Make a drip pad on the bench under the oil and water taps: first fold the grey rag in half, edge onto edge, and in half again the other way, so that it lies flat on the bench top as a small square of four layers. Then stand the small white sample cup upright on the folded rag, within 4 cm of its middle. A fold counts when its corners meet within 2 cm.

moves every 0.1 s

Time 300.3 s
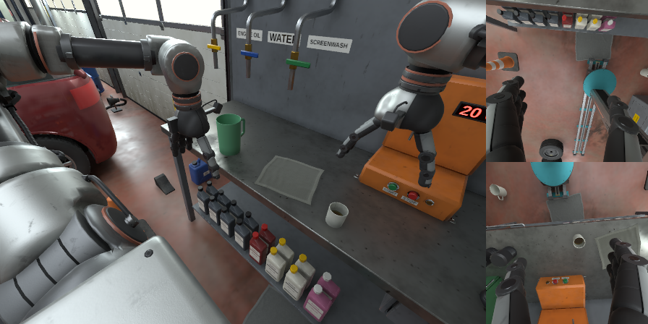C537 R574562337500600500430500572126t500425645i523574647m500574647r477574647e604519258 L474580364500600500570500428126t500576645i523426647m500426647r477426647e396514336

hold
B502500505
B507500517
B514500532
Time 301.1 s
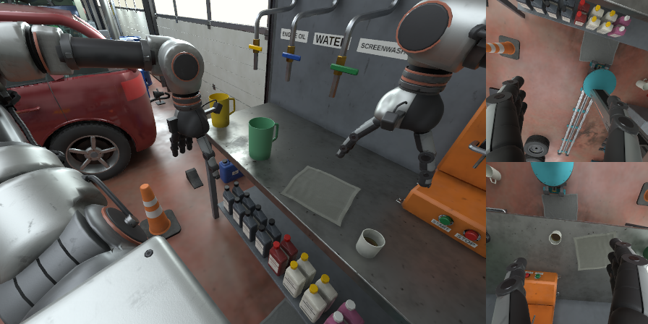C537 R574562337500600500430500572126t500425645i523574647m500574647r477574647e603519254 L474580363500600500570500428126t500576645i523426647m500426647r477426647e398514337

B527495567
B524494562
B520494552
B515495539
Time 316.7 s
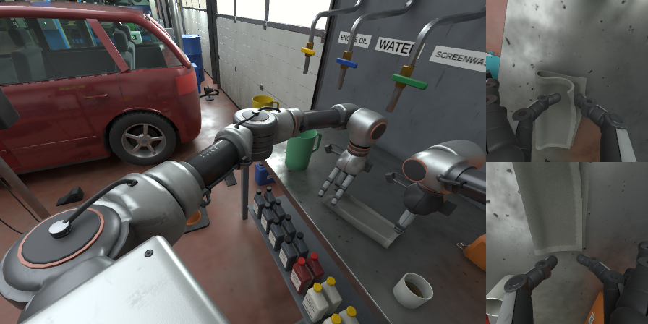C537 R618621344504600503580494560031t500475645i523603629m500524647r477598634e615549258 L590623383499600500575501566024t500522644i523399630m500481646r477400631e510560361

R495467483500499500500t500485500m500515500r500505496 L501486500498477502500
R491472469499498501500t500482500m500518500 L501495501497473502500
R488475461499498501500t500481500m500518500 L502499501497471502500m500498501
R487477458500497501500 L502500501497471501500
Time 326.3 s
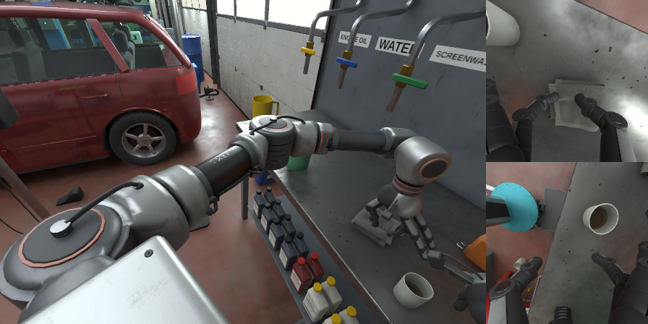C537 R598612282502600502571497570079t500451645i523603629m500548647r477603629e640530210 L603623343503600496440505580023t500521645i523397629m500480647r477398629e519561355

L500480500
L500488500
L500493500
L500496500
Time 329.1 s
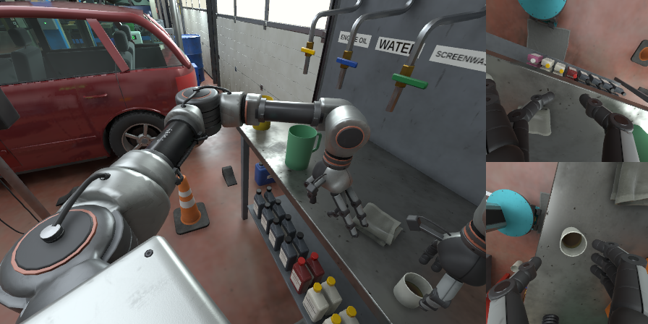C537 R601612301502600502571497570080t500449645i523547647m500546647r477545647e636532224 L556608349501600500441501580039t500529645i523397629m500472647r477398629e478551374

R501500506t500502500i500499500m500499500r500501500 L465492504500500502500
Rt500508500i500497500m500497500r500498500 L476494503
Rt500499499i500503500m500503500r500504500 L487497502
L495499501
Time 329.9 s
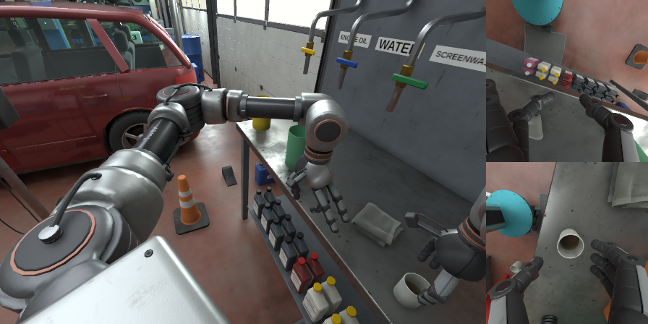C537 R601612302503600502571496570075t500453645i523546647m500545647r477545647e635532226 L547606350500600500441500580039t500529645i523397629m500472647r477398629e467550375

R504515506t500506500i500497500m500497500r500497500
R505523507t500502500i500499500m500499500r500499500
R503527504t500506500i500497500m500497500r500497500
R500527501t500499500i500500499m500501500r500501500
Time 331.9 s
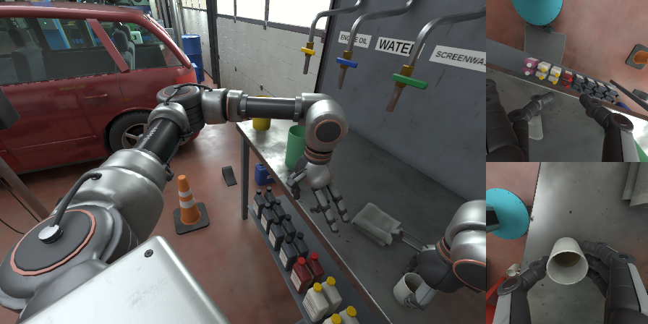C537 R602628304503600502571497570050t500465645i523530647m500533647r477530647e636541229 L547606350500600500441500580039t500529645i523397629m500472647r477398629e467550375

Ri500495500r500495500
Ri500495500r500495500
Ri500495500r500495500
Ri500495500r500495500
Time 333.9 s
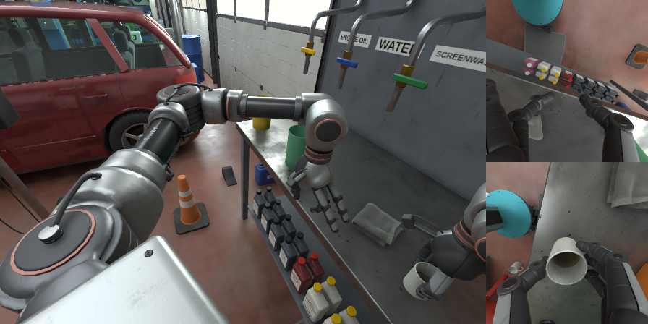C537 R602615304503600502571496570048t500466645i523523646m500532646r477522646e635534227 L547606350500600500441500580039t500529645i523397629m500472647r477398629e467550375

hold
R501500503
R502499513
R503499524
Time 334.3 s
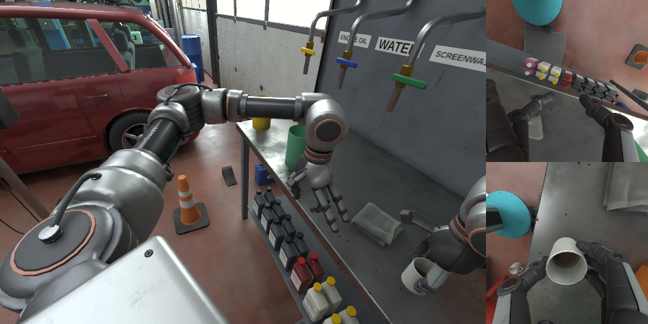C537 R603615308502600502571497570048t500466645i523523646m500532646r477522646e634534229 L547605351500600500441500580039t500529645i523397629m500472647r477398629e467550375

R505499538
R507499548
R507498552
R507498553e471509541
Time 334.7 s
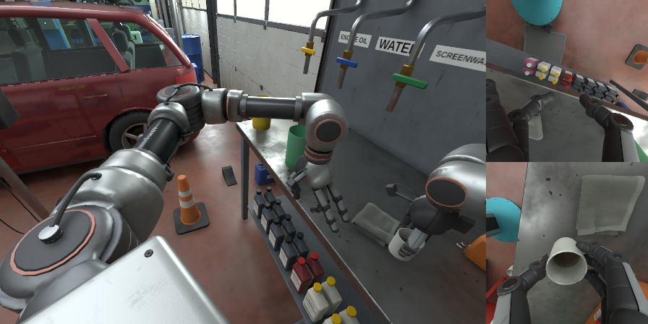C537 R606614328502600502571498570048t500466645i523523646m500532646r477522646e626538243 L547606350500600500441500580039t500529645i523397629m500472647r477398629e467550375

R507498552e467509541
R507499551
R506502547
R505506540
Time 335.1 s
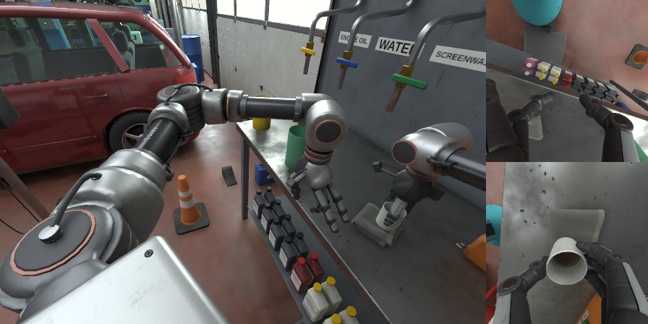C537 R608615349502600502571498570048t500466645i523523646m500532646r477522646e611545261 L547606350500600500441500580039t500529645i523397629m500472647r477398629e467550375

R504512528
R503516516
R502518507
R501517502
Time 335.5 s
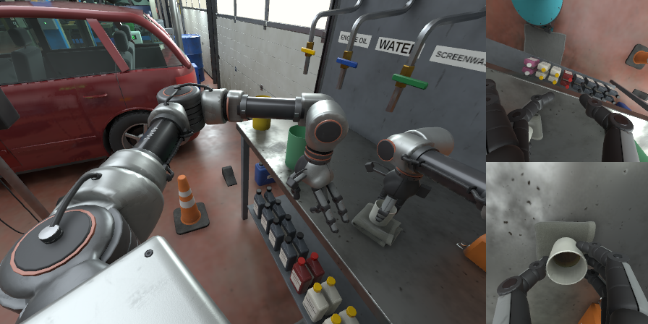C537 R609621355502600502571497570048t500466645i523523646m500532646r477522646e600553269 L547606350500600500441500580039t500529645i523397629m500472647r477398629e467550375

R500510500
R500504500
hold
hold
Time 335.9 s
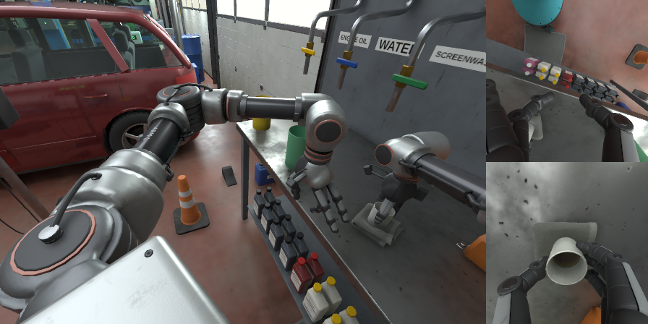C537 R609624355502600502571497570048t500466645i523522646m500532646r477522646e600554269 L547606350500600500441500580039t500529645i523397629m500472647r477398629e467550375

Rt500508499i500495499m500495499r500495499
Rt500503500i500498500m500498500r500498500
Rt500499500i500501500m500501500r500501500
Rt500499500i500501500m500502500r500502500
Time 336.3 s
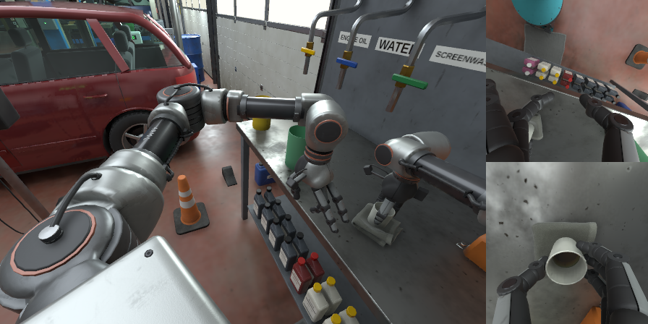C537 R609624355503600502571497570050t500465645i523523647m500532646r477523647e600554269 L547606350500600500441500580039t500529645i523397629m500472647r477398629e467550375

Rt500498500i500502500m500502500r500502500
Rt500498500i500503500m500503500r500503500
Rt500494500i500508500m500506500r500507500
Rt500489500i500517500m500511500r500518500
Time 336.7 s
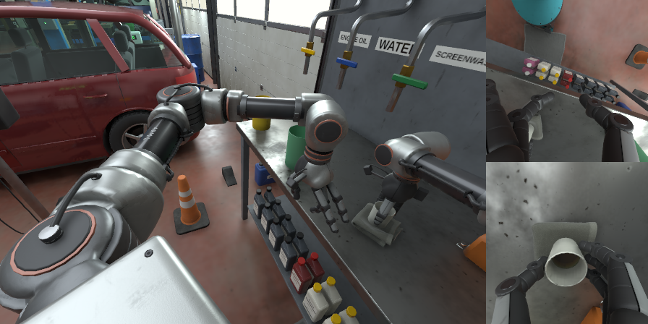C537 R609624355503600502571497570057t500461645i523528647m500536646r477527647e600554269 L547606350500600500441500580039t500529645i523397629m500472647r477398629e467550375

Rt500489500i500517500m500511500r500518500
Rt500493500i500513500m500506500
Rt500498500
hold
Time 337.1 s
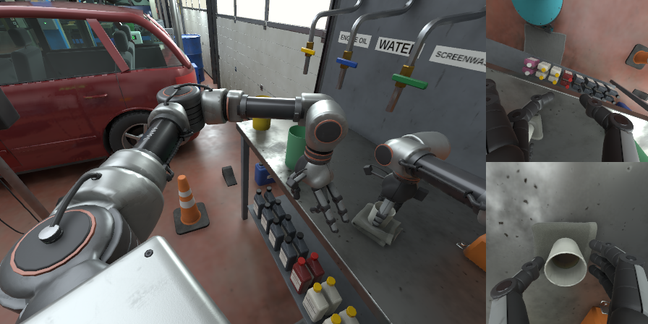C537 R609624355503600502571497570073t500454645i523543647m500544646r477543647e600554269 L547606350500600500441500580039t500529645i523397629m500472647r477398629e467550375

R500498500t500498500i500504500m500502500r500504500
R500488500t500492500i500509500m500508500r500509500
R500476499t500487500i500514500m500513500r500514500
R498466495t500488500m500512500e508477495
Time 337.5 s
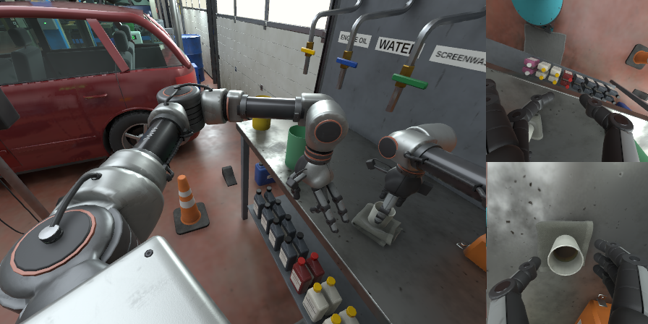C537 R609617355502600502571497570089t500446645i523553647m500553647r477553647e600551269 L547606350500600500441500580039t500529645i523397629m500472647r477398629e467550375

R497462490e514471489
R493468477e528470477
R488476463e538471467
R486482456e536473464
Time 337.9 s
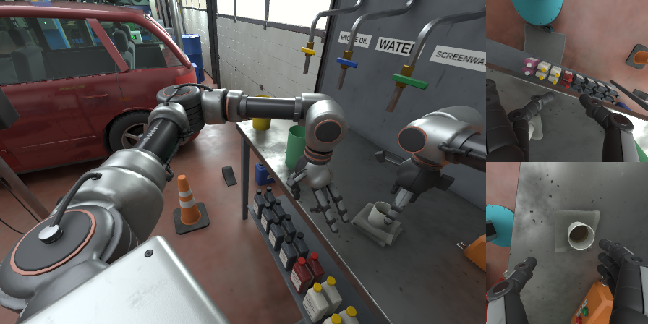C537 R605604343503600503571496570099t500441645i523557647m500558647r477557647e612538259 L547606350500600500441500580039t500529645i523397629m500472647r477398629e467550375

R486484456e530477465
R486485457e524480469
R486486460e519481471
R489489468
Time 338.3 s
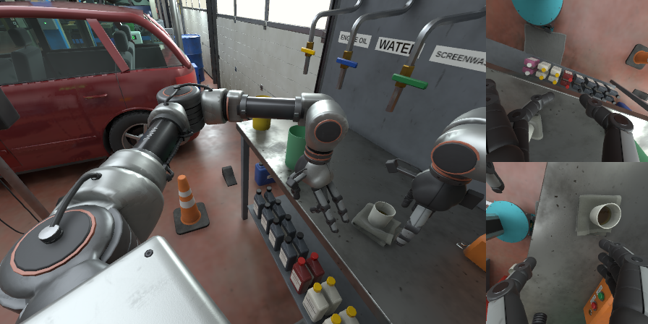C537 R599597326503600503571495570099t500441645i523557647m500558647r477557647e623528244 L547606350500600500441500580039t500529645i523397629m500472647r477398629e467550375

R493493477
R496497488
hold
R500500500
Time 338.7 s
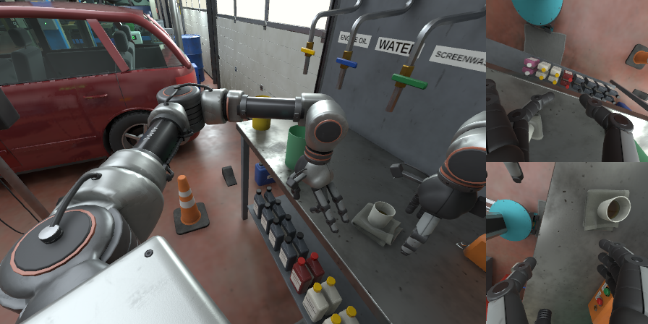C537 R598596321503600503571496570099t500441645i523557647m500558647r477557647e625526240 L547606350500600500441500580039t500529645i523397629m500472647r477398629e467550375

hold
hold
hold
hold
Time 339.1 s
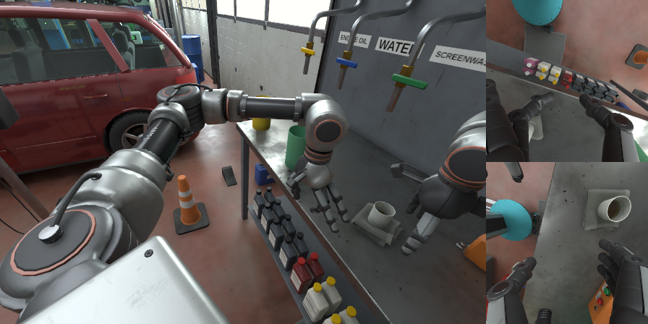C537 R598596321502600502571497570099t500441645i523557647m500558647r477557647e625526240 L547606350500600500441500580039t500529645i523397629m500472647r477398629e467550375

hold
hold
hold
hold
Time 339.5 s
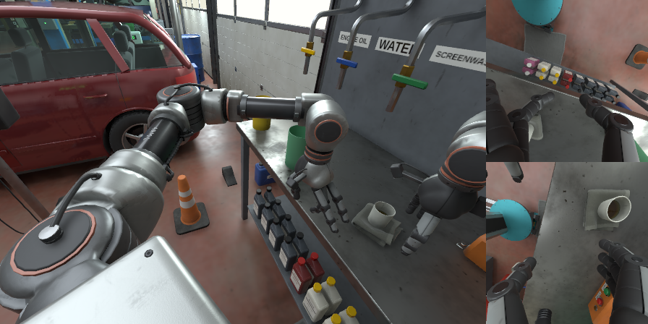C537 R598596321502600502571497570099t500441645i523557647m500558647r477557647e625526240 L547606350500600500441500580039t500529645i523397629m500472647r477398629e467550375

hold
hold
hold
hold
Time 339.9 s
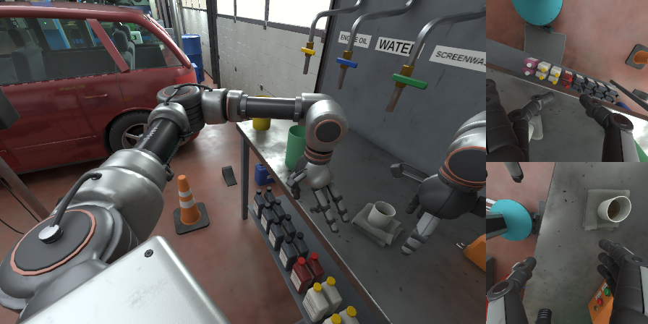C537 R598596321503600502571497570099t500441645i523557647m500558647r477557647e625526240 L547606350500600500441500580039t500529645i523397629m500472647r477398629e467550375

hold
hold
hold
hold
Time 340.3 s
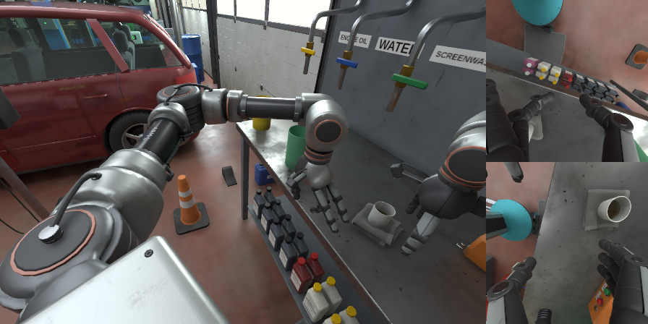C537 R598596321503600502571497570099t500441645i523557647m500558647r477557647e625526240 L547606350500600500441500580039t500529645i523397629m500472647r477398629e467550375

done
